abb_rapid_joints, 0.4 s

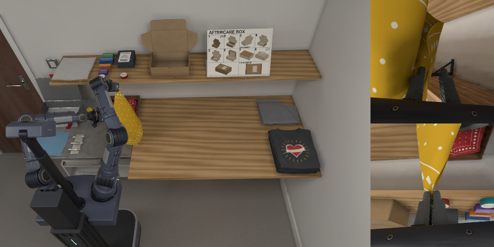R joints 5 8 38 68 -48 81 23, 511 -236 1341, 63 -15 -76, 8 99 -13, 2. L joints 2 50 45 95 -22 -2 -31, 544 -177 1106, 42 -86 -29, 90 44 0, 21. Torso joints 519. Base. Camera -742 -705 2449, 66 3 -75, 1 -100 -3
T_ROB_R: MoveAbsJ [5.1,8.4,38.0,68.3,-48.2,81.4,23.1], vmax, fine, tool0;
T_ROB_R: g_MoveTo 2.5;
T_ROB_L: MoveAbsJ [1.8,50.5,45.5,94.6,-21.9,-2.0,-31.3], vmax, fine, tool0;
T_ROB_L: g_MoveTo 21.1;
Set_torso [519.0];
Set_base [0.0,0.0,0.0];

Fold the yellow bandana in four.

T_ROB_R: MoveAbsJ [5.1,8.4,38.0,68.3,-48.2,81.5,23.2], vmax, fine, tool0;
T_ROB_R: g_MoveTo 0.4;
T_ROB_L: MoveAbsJ [1.3,50.8,45.1,94.2,-21.9,-2.1,-31.3], vmax, fine, tool0;
